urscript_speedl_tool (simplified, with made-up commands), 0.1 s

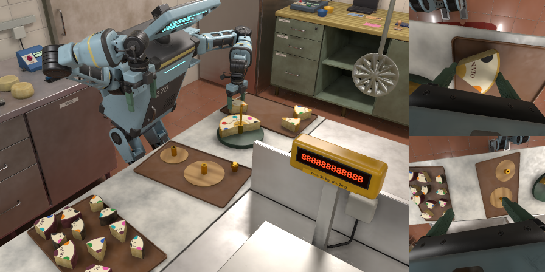R -220 639 1222, 0 100 0, 53 0 85, 110. L 156 961 1799, 0 100 0, 72 0 70, 86. Base. Camera 1003, 0 54 84, 100 1 0

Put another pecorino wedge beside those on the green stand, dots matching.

right: speedl(in_tool([0.000, 0.000, 0.000, 0.00, 0.00, 0.00]), a=5)
right: rq_move(0)
left: speedl(in_tool([-0.045, -0.006, -0.108, 0.00, 0.01, 0.22]), a=5)
left: rq_move(66)
set_base([0.000, 0.000, 0.00])
